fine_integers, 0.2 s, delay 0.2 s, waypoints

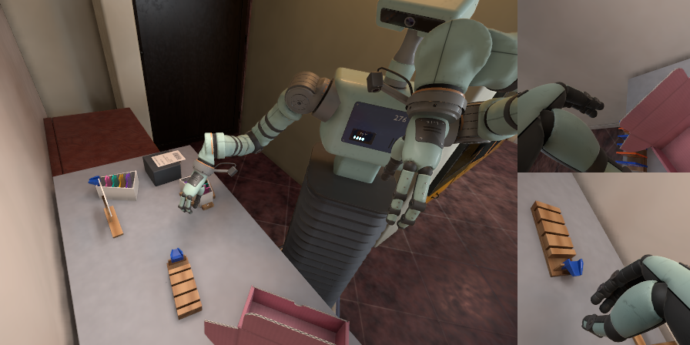R 321 -476 124, 5 -6 -100, 96 -27 6, 13, tips 13 27 105, 18 52 105, 4 52 105. L 484 -63 473, 0 0 -100, -100 0 0, 81, tips 13 10 103, 18 -89 104, 3 -90 105. Base. Camera 799 -204 693, -78 -14 -61, -27 95 13
32067,-47614,12382,24444,18497,10,1295,1294,2651,10477,1794,5202,10527,365,5209,10496,48405,-6320,47330,-22205,22183,-12,8060,1269,1030,10332,1784,-8903,10426,346,-8953,10525,0,0,0

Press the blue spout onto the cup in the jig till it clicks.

38805,-45719,12382,27949,13086,-747,1285,1280,2611,10477,1763,5209,10533,336,5232,10500,48420,-6320,47340,-22224,22207,24,8060,1269,1030,10332,1784,-8903,10426,346,-8953,10525,5,-49,9
